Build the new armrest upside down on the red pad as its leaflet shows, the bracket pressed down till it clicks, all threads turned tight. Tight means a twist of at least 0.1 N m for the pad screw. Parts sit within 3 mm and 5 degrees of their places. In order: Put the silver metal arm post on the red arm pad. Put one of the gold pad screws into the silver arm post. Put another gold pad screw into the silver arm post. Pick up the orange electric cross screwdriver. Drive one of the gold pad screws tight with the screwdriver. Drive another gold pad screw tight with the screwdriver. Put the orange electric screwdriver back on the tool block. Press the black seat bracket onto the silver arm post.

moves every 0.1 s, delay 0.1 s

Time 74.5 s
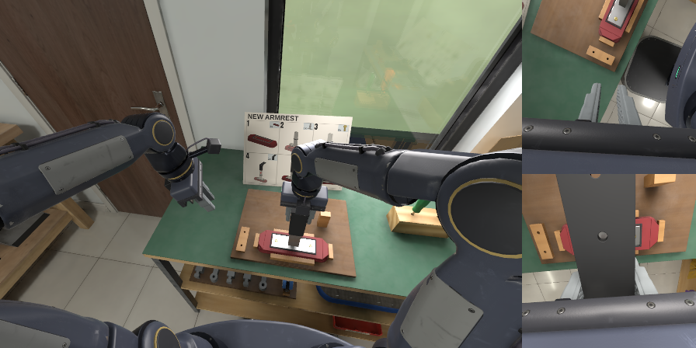C545 R525640341500600501599501483048e552540280 L467616337531595507519501402020e419541264

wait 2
R501506499
R501500499
R501498499
R500497498
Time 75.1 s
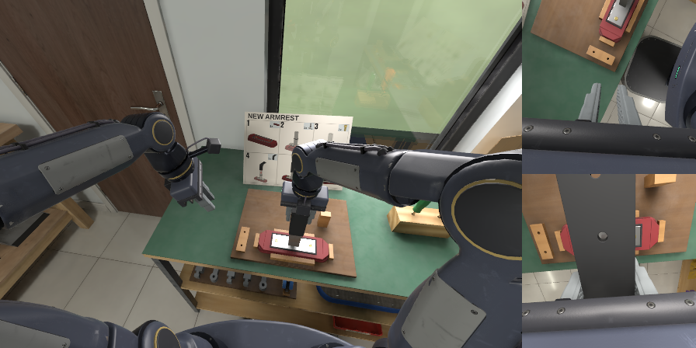C546 R525639340499600500599501483048e553540279 L467616336531595506519500402020e419541263

R500497498
hold
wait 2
R500499499500500500500
hold
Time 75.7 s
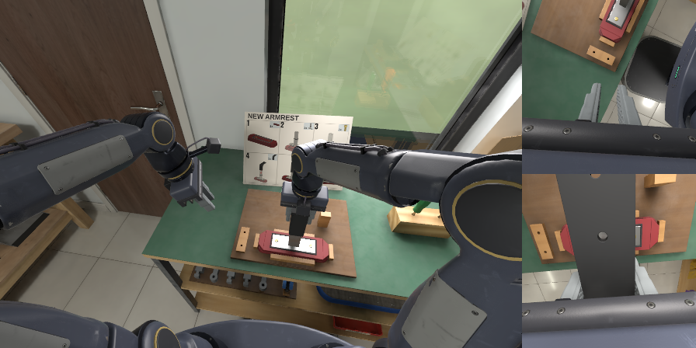C546 R525639340500600500599500483048e553540278 L467616336531595506519500402020e419541262

hold
hold
R500499499500500500500
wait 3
R500499499500500500528
hold
hold
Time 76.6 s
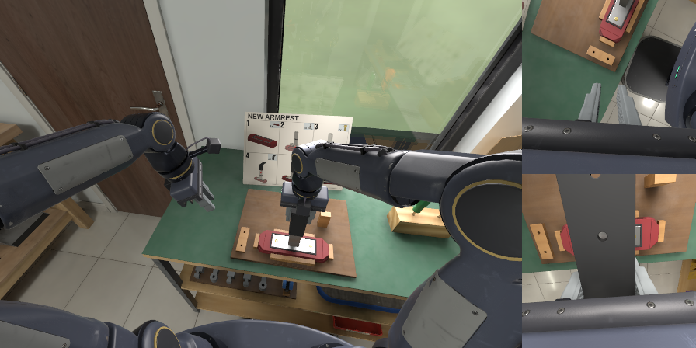C546 R525640340499600501599501483048e553540278 L467616336531595506519500402020e419541263

hold
hold
R501500499
R501498499
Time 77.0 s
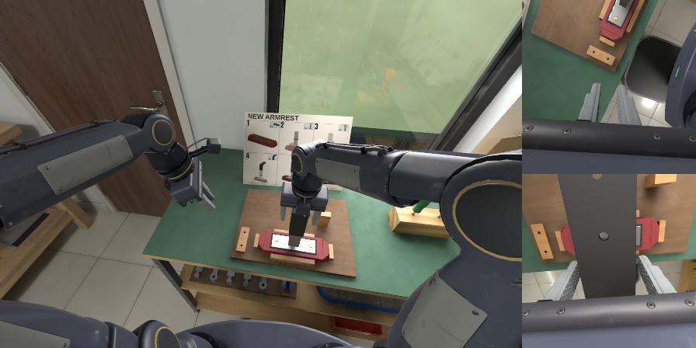C546 R525639340499600501599501483076e553540278 L467616336531595506519500402020e419541263

R501489499499500500500
R501476498
R500463498
R501455498
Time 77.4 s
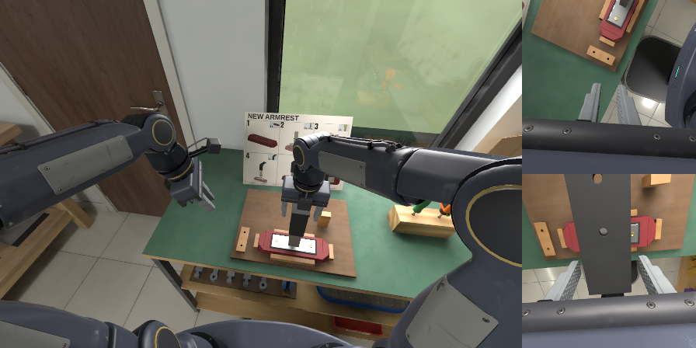C546 R525633340499600500599501483076e554540277 L467616336531595506519500402020e419541262

R506454496
R512455491
R522463484
R530468478
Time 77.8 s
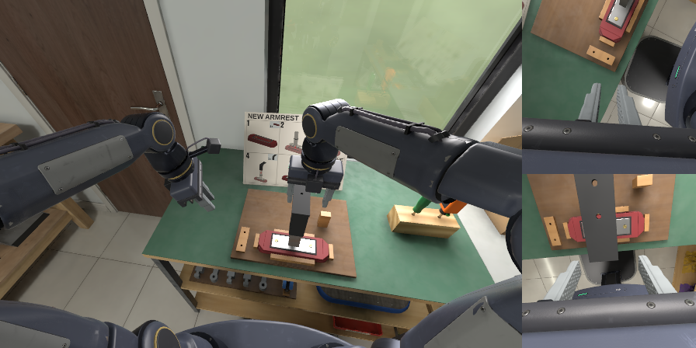C546 R529614338499600500599501483076e560538269 L467616336531595506519500402020e419541263

R535473475
R535476475
R528482481
R520487486
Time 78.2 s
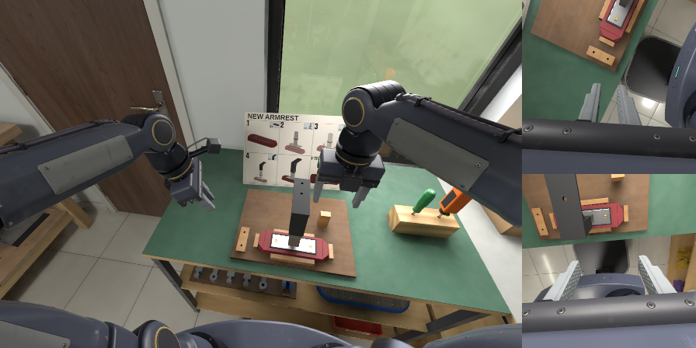C546 R542604328499600500599501483076e571538258 L467616336531595506519500402020e419541263

R510494493
R503498497
hold
hold
hold
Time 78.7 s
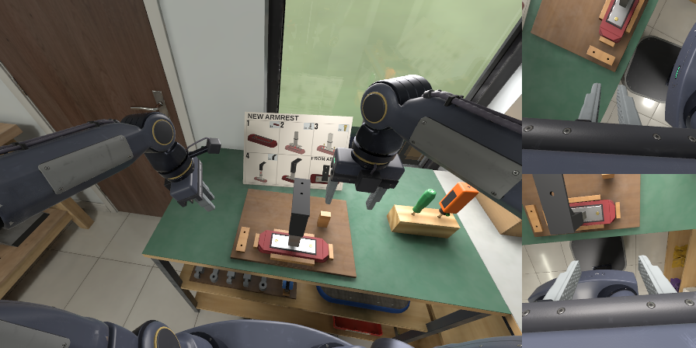C546 R546601326499600500599501483076e575539254 L467616337531595506519500402020e419541263

hold
hold
R499499498
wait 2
R500500499
hold
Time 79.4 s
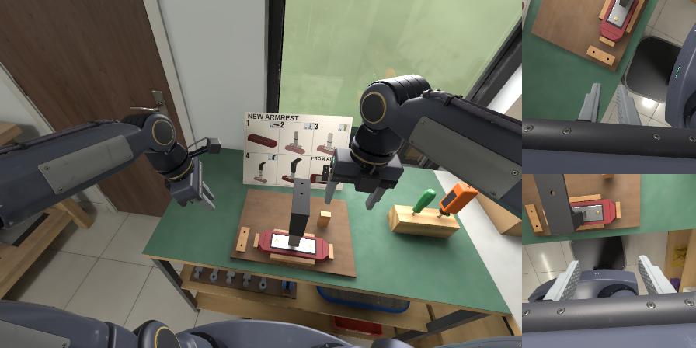C546 R546601326499600500599500483076e575539254 L467616337531595506519500402020e419541263

hold
hold
hold
hold
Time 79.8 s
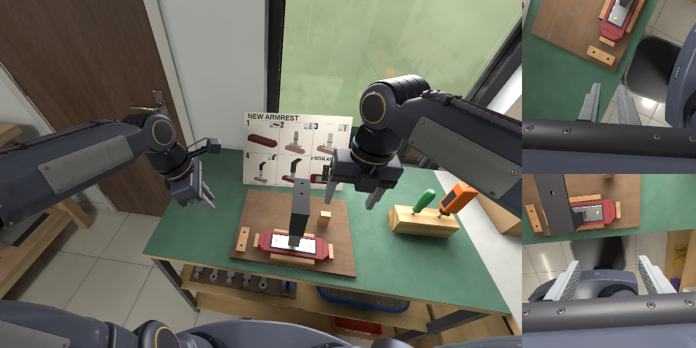C546 R546601326499600500599500483076e575539254 L467616337531595506519500402020e419541263

hold
hold
hold
hold
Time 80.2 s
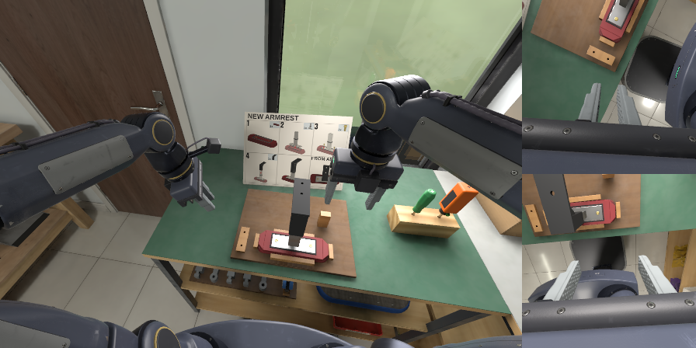C546 R546601326499600500599500483076e575539254 L467616337531595506519500402020e419541263

done
